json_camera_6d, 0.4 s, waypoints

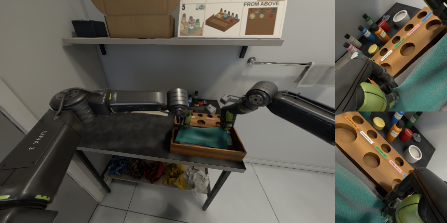R 268 71 533, -3 89 45, -6 -45 89, 2, tips 16 35 125, 21 52 126, 3 52 126, -13 47 121, -28 49 109. L 89 72 537, 4 82 57, -35 55 -76, 1, tips 17 -43 122, 21 -60 125, 4 -59 126, -13 -53 122, -28 -54 109. Base. Head 8 35. Camera 446, 0 -81 -58
{"right": {"position": [0.268, 0.071, 0.533], "rotation": [-0.998, -0.003, -0.068, -0.060, -0.449, 0.892], "gripper": 0.002, "thumb": [0.016, 0.035, 0.125], "index": [0.021, 0.052, 0.126], "middle": [0.003, 0.052, 0.126], "ring": [-0.013, 0.047, 0.121], "little": [-0.028, 0.049, 0.109]}, "left": {"position": [0.089, 0.072, 0.537], "rotation": [0.936, 0.166, -0.310, -0.349, 0.549, -0.760], "gripper": 0.001, "thumb": [0.017, -0.043, 0.122], "index": [0.021, -0.060, 0.125], "middle": [0.004, -0.059, 0.126], "ring": [-0.013, -0.053, 0.122], "little": [-0.028, -0.054, 0.109]}, "base": [0.000, 0.000, 0.000], "head": [0.140, 0.618]}

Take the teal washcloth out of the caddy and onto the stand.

{"right": {"position": [0.267, 0.068, 0.527], "rotation": [-0.998, -0.005, -0.069, -0.059, -0.459, 0.886], "gripper": 0.000, "thumb": [0.019, 0.070, 0.109], "index": [0.019, 0.032, 0.117], "middle": [0.005, 0.042, 0.120], "ring": [-0.013, 0.047, 0.121], "little": [-0.028, 0.049, 0.109]}, "left": {"position": [0.089, 0.067, 0.534], "rotation": [0.936, 0.166, -0.310, -0.349, 0.548, -0.760], "gripper": 0.000, "thumb": [0.019, -0.065, 0.111], "index": [0.020, -0.043, 0.118], "middle": [0.004, -0.050, 0.121], "ring": [-0.013, -0.054, 0.122], "little": [-0.028, -0.054, 0.109]}, "base": [0.000, 0.000, -0.001], "head": [0.140, 0.621]}
